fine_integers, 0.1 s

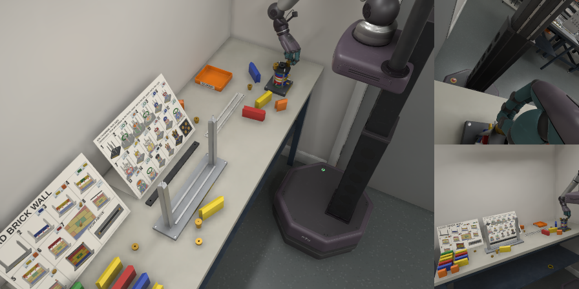R 382 -131 153, 0 -1 -100, -94 34 0, 0, tips 24 51 118, 22 56 124, 7 63 125, -10 43 56, -22 42 51. Base. Camera -60 1315 1258, 33 -56 -76, -86 -51 0
38186,-13126,15328,17991,-25704,100,0,2400,5080,11796,2235,5593,12380,678,6305,12482,-1046,4257,5599,-2206,4205,5113,0,0,0

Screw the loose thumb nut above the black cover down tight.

38555,-12739,15296,17995,-25781,66,21,1956,5981,11346,2132,4558,12016,559,4943,11933,-1067,4287,5571,-2168,4206,5125,8,-10,-1
